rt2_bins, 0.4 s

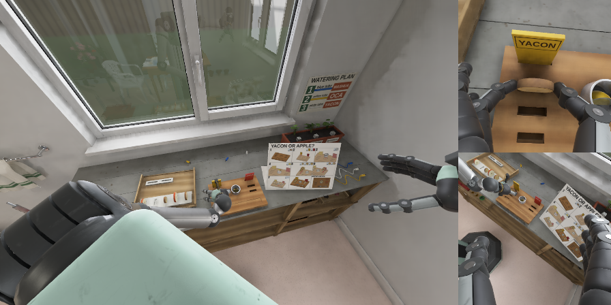R 514 -186 1295, 21 72 -66, 98 -10 19, 126, tips 0 -75 145, 23 74 147, 0 74 147, -23 74 147. L 484 337 818, 49 48 -73, 71 -71 1, 47, tips 0 34 145, 23 -86 140, 0 -30 146, -23 -87 140. Base. Head 31 46. Camera 123 41 1636, 59 36 -72, 52 -85 0

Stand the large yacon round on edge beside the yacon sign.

0 128 128 128 128 128 128 0 128 128 128 128 128 128 128 128 128 128 128 128 128 129 127 128 129 128 160 128 132 129 128 128 128 128 122 129 128 128 128 128 128 128 128 128
